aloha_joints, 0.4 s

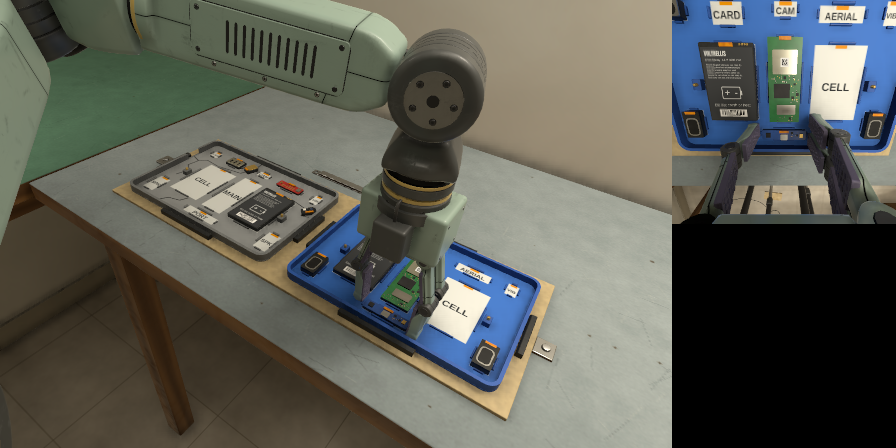R joints -33 108 84 125 72 84 -73, 551 -205 22, 0 0 -100, -33 -95 0, 61. Torso joints 587. Camera 219 -205 381, 77 16 -62, 26 -96 7
[-0.574, 1.888, 1.475, 2.189, 1.260, 1.463, -1.281, 0.51, 0.587]

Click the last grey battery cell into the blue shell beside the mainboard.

[-0.578, 1.898, 1.454, 2.182, 1.241, 1.475, -1.276, 0.49, 0.587]
